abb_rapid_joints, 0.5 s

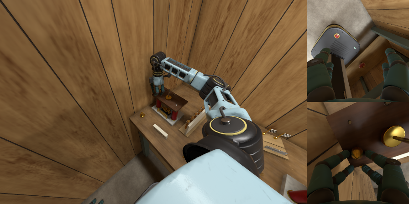R joints 56 65 -46 86 -105 101 33, 492 -429 933, 0 0 -100, -95 32 0, 31, tips 19 -25 131, 19 23 131, -19 16 129, -19 -16 129. L joints -42 12 0 132 -150 81 -40, 240 171 709, 11 -37 -92, 67 -65 34, 112, tips 19 66 131, 19 -66 131, -19 -66 131, -19 66 131. Torso joints 671. Base. Head -42 45. Camera 112 -55 1374, 53 -47 -71, -67 -74 0
T_ROB_R: MoveAbsJ [56.4,64.8,-46.0,85.7,-104.9,101.3,33.1], vmax, fine, tool0;
T_ROB_R: g_MoveTo 31.0;
T_ROB_R: Set_thumb [18.6,-24.6,130.7];
T_ROB_R: Set_index [18.6,22.6,130.8];
T_ROB_R: Set_middle [-18.6,16.4,128.9];
T_ROB_R: Set_ring [-18.6,-16.4,129.1];
T_ROB_L: MoveAbsJ [-41.7,11.7,0.0,132.5,-150.2,80.9,-39.9], vmax, fine, tool0;
T_ROB_L: g_MoveTo 111.7;
T_ROB_L: Set_thumb [18.6,66.1,131.1];
T_ROB_L: Set_index [18.6,-66.1,131.0];
T_ROB_L: Set_middle [-18.6,-66.1,131.0];
T_ROB_L: Set_ring [-18.6,66.1,131.0];
Set_torso [670.8];
Set_base [0.0,0.0,0.0];
Set_head [-41.9,44.9];

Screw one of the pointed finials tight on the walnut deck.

T_ROB_R: MoveAbsJ [55.7,68.8,-47.5,89.8,-101.9,99.7,-15.3], vmax, fine, tool0;
T_ROB_R: g_MoveTo 30.1;
T_ROB_R: Set_thumb [18.6,-23.7,130.7];
T_ROB_R: Set_index [18.6,22.4,130.8];
T_ROB_R: Set_middle [-18.6,23.2,130.9];
T_ROB_R: Set_ring [-18.6,-23.1,130.9];
T_ROB_L: MoveAbsJ [-41.7,11.7,0.0,132.4,-150.2,80.9,-39.9], vmax, fine, tool0;
